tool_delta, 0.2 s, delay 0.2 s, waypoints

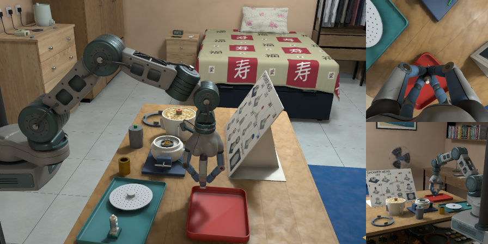R 68 596 910, 0 100 0, 99 0 -11, 14, tips 0 -16 156, 17 0 157, 0 17 157, -16 0 157. Base. Camera 675, 0 41 91, 100 -1 0

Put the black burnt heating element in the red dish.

R500500506500500500487t500515492i475501484m499473483r527501483 B500500500
